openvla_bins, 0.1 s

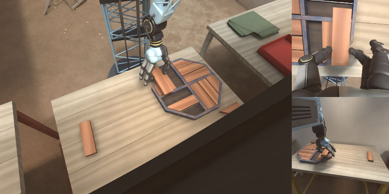R 70 -133 860, 11 70 71, -89 39 -24, 49, tips 0 -37 175, 30 96 176, 0 35 177, -30 94 176. Base. Camera 1586, 1 -48 -88

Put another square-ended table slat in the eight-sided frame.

142 117 134 128 128 128 58 128 128 128 128 128 128 128 128 128 128 128 128 128 128 128
